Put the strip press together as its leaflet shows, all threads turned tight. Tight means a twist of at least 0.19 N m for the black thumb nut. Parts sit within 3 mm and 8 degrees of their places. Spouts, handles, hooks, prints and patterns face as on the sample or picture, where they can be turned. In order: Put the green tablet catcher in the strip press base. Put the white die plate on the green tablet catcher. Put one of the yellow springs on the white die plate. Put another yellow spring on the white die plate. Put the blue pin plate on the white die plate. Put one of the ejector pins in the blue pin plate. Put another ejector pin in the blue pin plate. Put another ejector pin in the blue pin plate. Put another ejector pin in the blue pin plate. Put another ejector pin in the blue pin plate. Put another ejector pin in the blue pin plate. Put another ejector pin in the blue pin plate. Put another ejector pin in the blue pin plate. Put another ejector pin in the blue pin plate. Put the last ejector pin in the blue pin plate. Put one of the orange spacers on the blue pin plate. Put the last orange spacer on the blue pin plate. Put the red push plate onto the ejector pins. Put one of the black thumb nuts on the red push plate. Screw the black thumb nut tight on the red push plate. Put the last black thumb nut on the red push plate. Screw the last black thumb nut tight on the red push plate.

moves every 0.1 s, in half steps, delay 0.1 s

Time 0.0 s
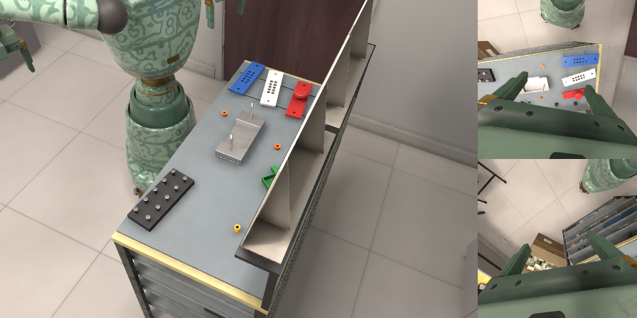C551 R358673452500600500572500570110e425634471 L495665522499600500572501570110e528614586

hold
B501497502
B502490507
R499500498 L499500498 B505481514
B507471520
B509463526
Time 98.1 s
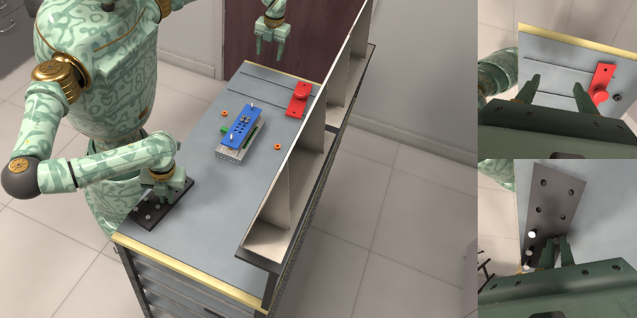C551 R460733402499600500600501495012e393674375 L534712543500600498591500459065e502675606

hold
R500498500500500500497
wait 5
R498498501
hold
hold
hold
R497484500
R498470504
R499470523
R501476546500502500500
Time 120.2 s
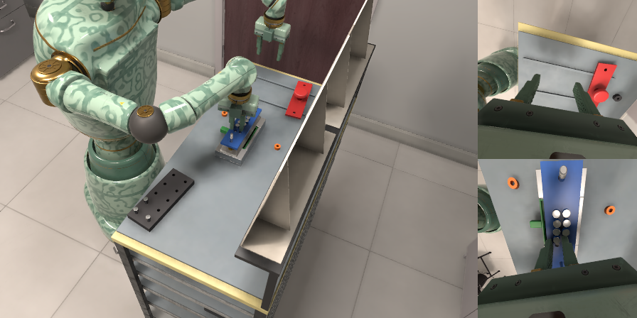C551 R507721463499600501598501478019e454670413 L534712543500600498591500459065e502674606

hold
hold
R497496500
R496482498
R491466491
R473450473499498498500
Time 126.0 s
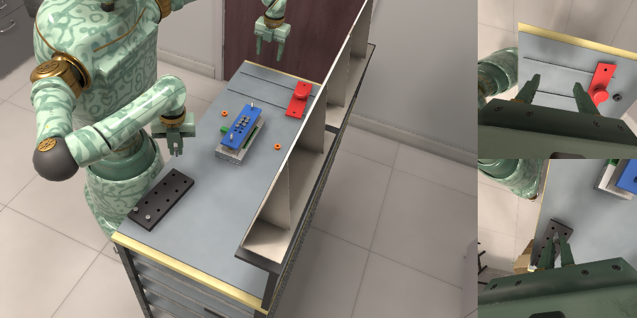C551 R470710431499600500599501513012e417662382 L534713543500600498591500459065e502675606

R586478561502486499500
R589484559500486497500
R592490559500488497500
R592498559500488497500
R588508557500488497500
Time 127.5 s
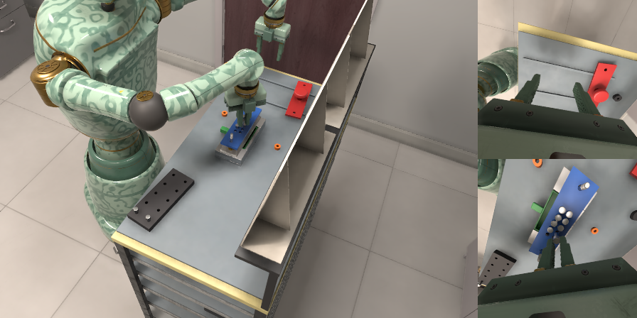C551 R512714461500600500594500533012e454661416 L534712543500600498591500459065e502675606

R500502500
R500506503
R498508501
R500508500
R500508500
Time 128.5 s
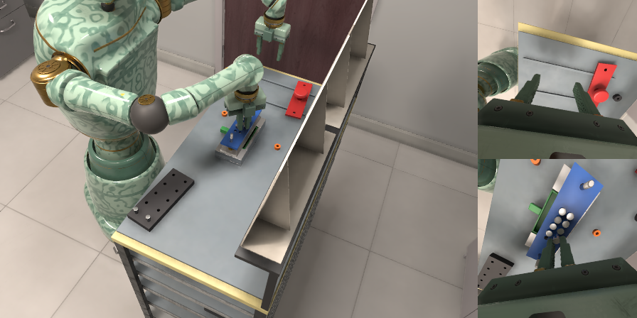C551 R512719461500600500594500533012e455664416 L534713543500600498591500459065e502675606

R498510501
R498510501
R498508501500500500507
hold
hold
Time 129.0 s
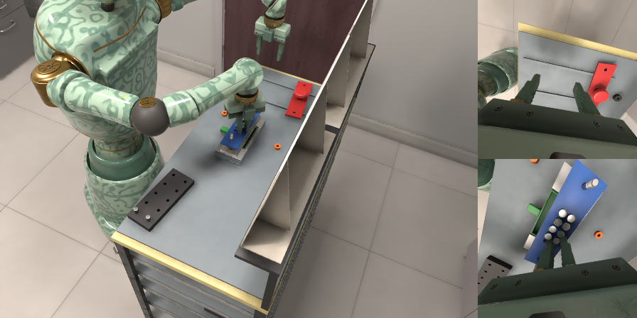C551 R512721461500600500594500533019e455666416 L534713543500600498591500459065e502675606

hold
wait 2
R498482497
R493462490500502500500
R476444473500506500500e481474474
R460436455500508500500
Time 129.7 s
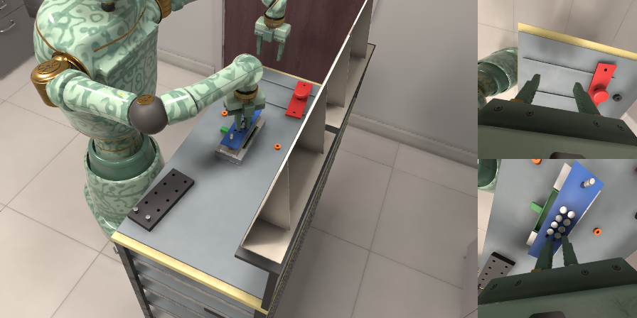C551 R510714459500600500595500531019e453662413 L534713543500600498591500459065e502675606

R446444435500510500500
R435464424501512502505
R429484418501512502500
R427498417500512500500
R427512417498512501500
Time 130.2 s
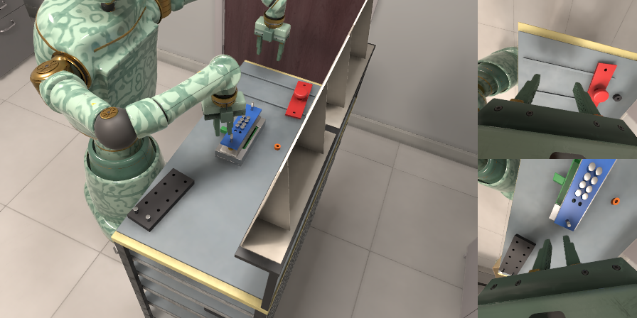C551 R493706438501600501598499522024e435658394 L534713543500600498591500459065e502675606

R427520417500512503500
R430526417500512503500
R430530417500512503500
R429532418500512500500
R430534420500512500500
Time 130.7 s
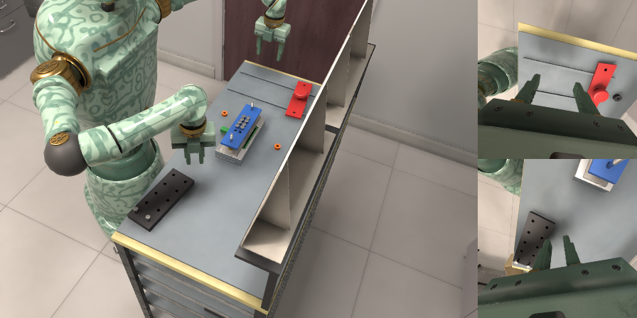C551 R475713416500600501599500510024e411663380 L534713543500600498591500459065e502675606

R431536422498512501500
R433538420498512501500
R432538423500510503500
R434536426498510501500
R443532435498510501500
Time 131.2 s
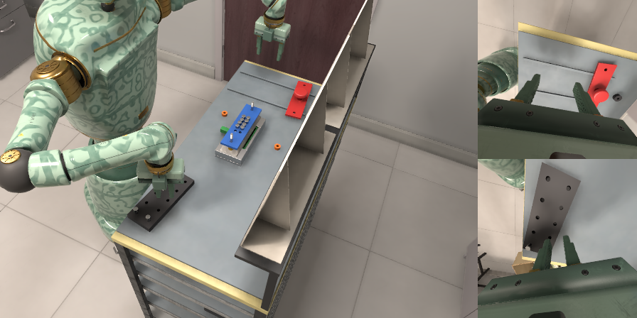C551 R457724394500600500600500500024e387670375 L534712543500600498591500459065e502675606

R453524445500508500500
R466516460500506500500
R480510475
R490504490498502501500
hold
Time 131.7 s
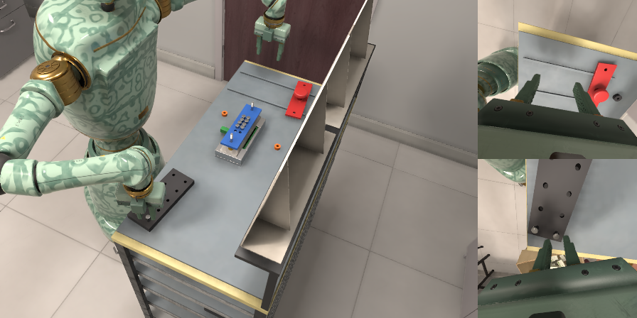C551 R449728385500600500600500495024e377672375 L534712543500600498591500459065e502675606

hold
hold
R500506500
R500516500
R498520501
R498516501
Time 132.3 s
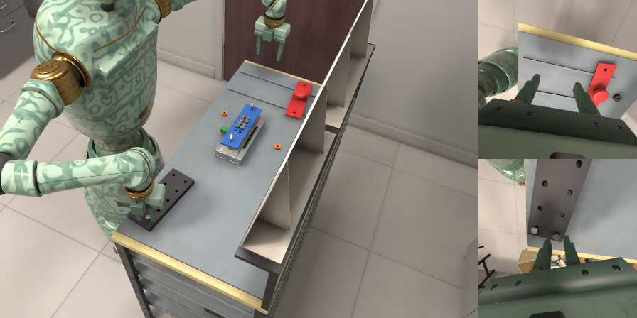C551 R449730385499600500600501495024e377673375 L534712543500600498591500459065e502675606

R498512501
R500508500
hold
hold
R498498501500500500486
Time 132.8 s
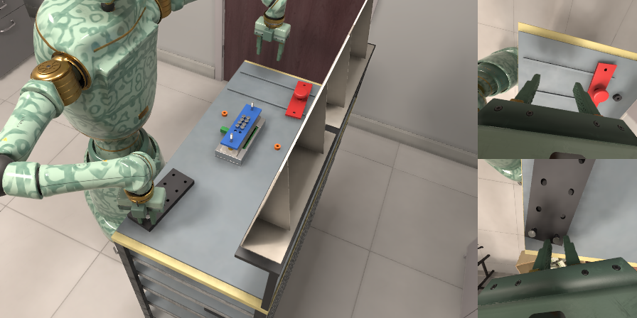C551 R449733385500600500600500495024e377673375 L534712543500600498591500459065e502675606

hold
hold
R500500500
R500500500500500500497
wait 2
R498484501
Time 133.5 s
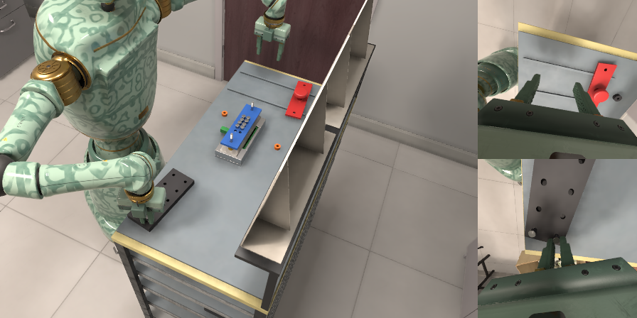C551 R449733385499600500600501495012e377673375 L534712543500600498591500459065e502675606

R499470506
R498470524
R498476546500502500500
R513472569500504500500
R529466585500506500500
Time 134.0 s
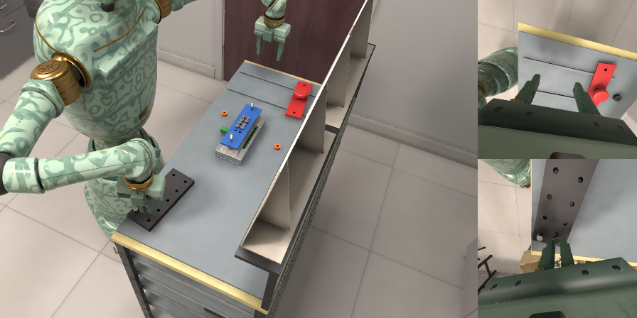C551 R450726394500600500600500493012e380672375 L534712543500600498591500459065e502675606

R544462589
R554460589502504499500
R563460583502506499500
R565462579501506502500
R569466578501506502500
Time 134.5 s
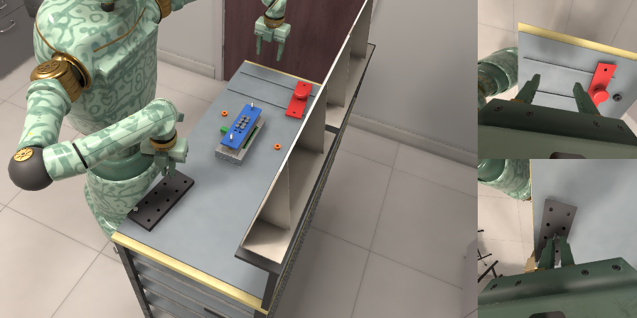C551 R465715417499600500599501488012e405666377 L534712543500600498591500459065e502675606

R572468576502506499500
R575472576
R577476575500504497500
R578480574499506498500
R580486573500506500500
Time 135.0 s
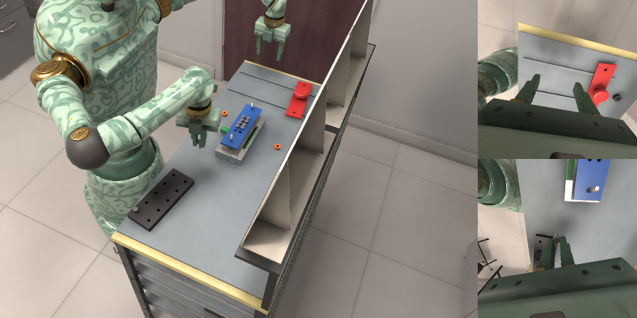C551 R485708438499600500599501483012e431661390 L534712543500600498591500459065e502675606

R578498574502504499500
R576508571500504497500
R565520562500504497500
R551528550500504497500
R532526531
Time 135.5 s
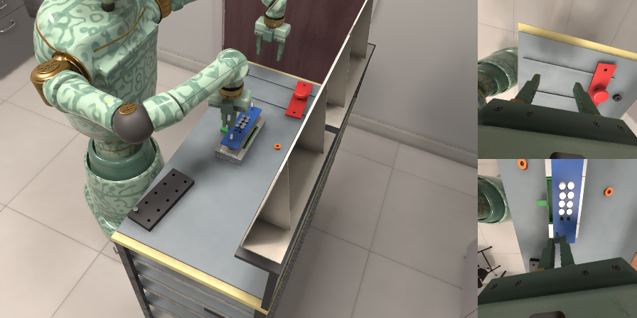C551 R503711457499600500598501479012e449662408 L534713543500600498591500459065e502675606

R517518517
R507510507
hold
hold
R499498498500502500500
hold
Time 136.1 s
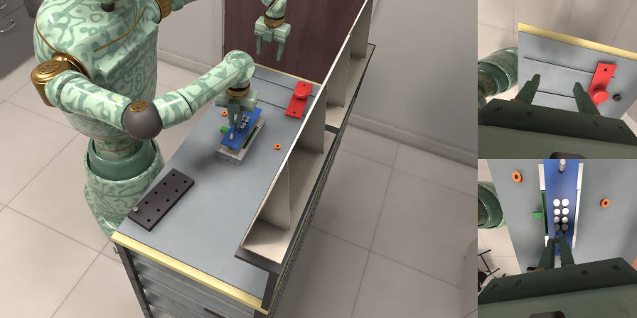C551 R506714459500600500598500479012e451664411 L534713543500600498591500459065e502675606

R499500498
R499504498
R500506500
R500508500
R498508501
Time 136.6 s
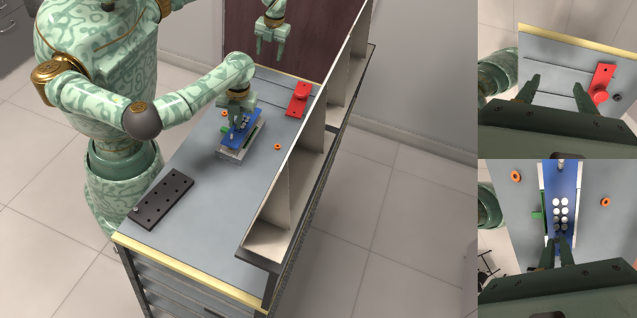C551 R506715459499600500598501478012e451665411 L534713543500600498591500459065e502675606

R497508500
R499510498
R500510500
R500510500
R498510501
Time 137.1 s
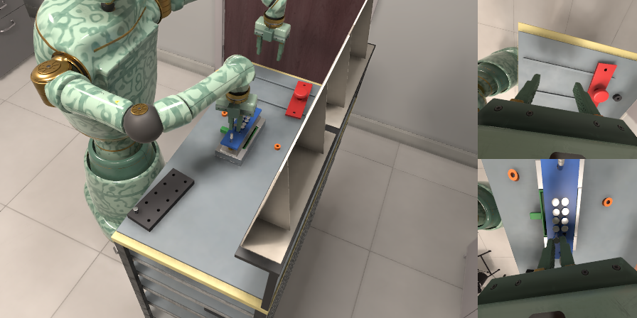C551 R506718459499600500598501478012e452666410 L534713543500600498591500459065e502675606

R498510501
R498510501
R498510501500500500507
R499508498
hold
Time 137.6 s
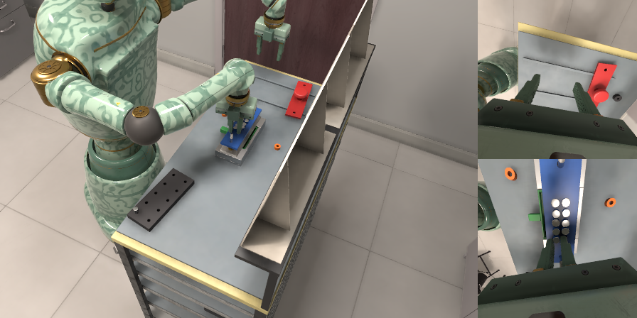C551 R506721459499600500598501478019e452668410 L534713543500600498591500459065e502675606

R498500501
hold
hold
hold
R497486500
R490474500500498500500
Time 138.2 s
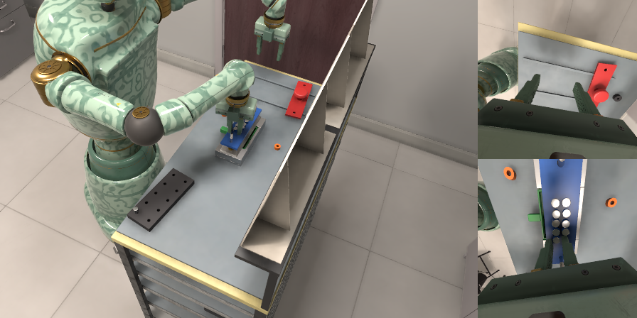C551 R506721459499600500598501478019e452668410 L534713543500600498591500459065e502675606

R465468496500494500500
R439470487500492500500
R422476467500490500500
R416484449501488502505
R417494437501486502500
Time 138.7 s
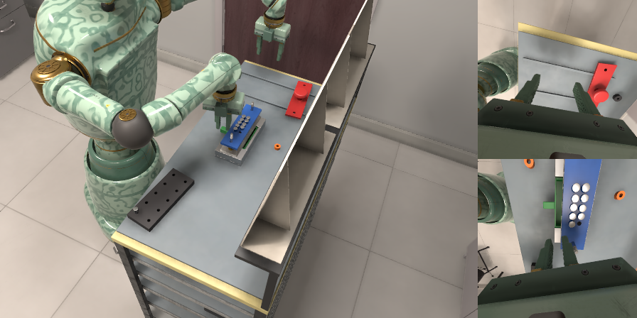C551 R492714454500600500599500485019e441664398 L534713543500600498591500459065e502675606

R420502430500486500500
R423508425498488501500
R428510421500488503500e409512442
R431514419501486502500
R433518418500486500500
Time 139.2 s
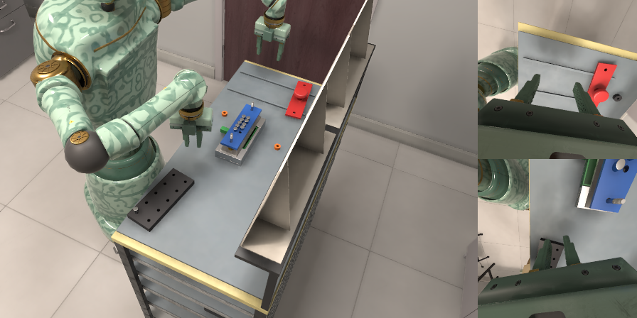C551 R473716434500600501600500497024e418666382 L534712543500600498591500459065e502675606

R435520416498488501500
R436520415498488501500
R438522414498486501500
R439522416498486501500
R440524417498488501500
